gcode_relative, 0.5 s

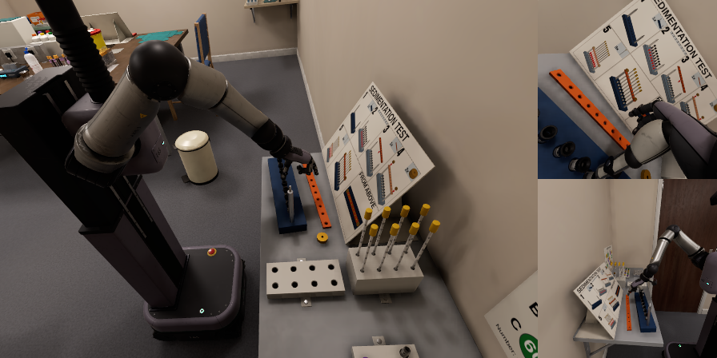R 519 -23 900, 0 -1 -100, 100 6 0, 59, tips 13 -9 103, 13 89 104, 5 36 63, -8 34 55. Base. Camera 470 -620 1437, -6 74 -67, 100 -1 -9

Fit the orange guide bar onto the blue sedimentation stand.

G91 G1 X0.0 Y0.0 Z0.0 A0.0 B0.0 C0.0 S40.6
M100 (thumb) 0.1 9.8 -1.2
M100 (index) 0.2 -13.3 -1.2
